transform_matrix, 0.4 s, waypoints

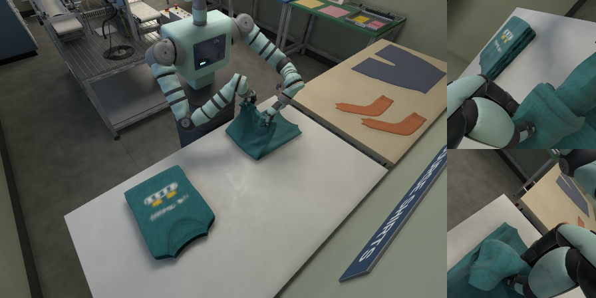R 311 76 184, 0 -1 -100, 0 100 -1, 5, tips 12 33 103, 14 51 104, 4 51 104. L 465 72 184, 0 0 -100, 0 100 0, 1, tips 13 -37 102, 13 -51 105, 3 -50 105. Base. Camera 919 -583 928, -48 39 -78, 63 78 0
right matrix: -1.000 0.003 0.003 0.311 0.003 1.000 -0.007 0.076 -0.003 -0.007 -1.000 0.184; gripper: 0.005; thumb: 0.012 0.033 0.103; index: 0.014 0.051 0.104; middle: 0.004 0.051 0.104
left matrix: -1.000 0.002 -0.002 0.465 0.002 1.000 -0.005 0.072 0.002 -0.005 -1.000 0.184; gripper: 0.001; thumb: 0.013 -0.037 0.102; index: 0.013 -0.051 0.105; middle: 0.003 -0.050 0.105
base: 0.000 0.000 0.000

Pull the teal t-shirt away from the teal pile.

right matrix: -1.000 0.003 0.003 0.311 0.003 1.000 -0.003 0.074 -0.003 -0.003 -1.000 0.184; gripper: 0.000; thumb: 0.016 0.058 0.090; index: 0.016 0.033 0.097; middle: 0.004 0.042 0.100
left matrix: -1.000 0.001 -0.002 0.465 0.001 1.000 0.000 0.070 0.002 0.000 -1.000 0.184; gripper: 0.000; thumb: 0.017 -0.061 0.089; index: 0.017 -0.030 0.096; middle: 0.004 -0.041 0.100
base: 0.000 0.043 -0.001
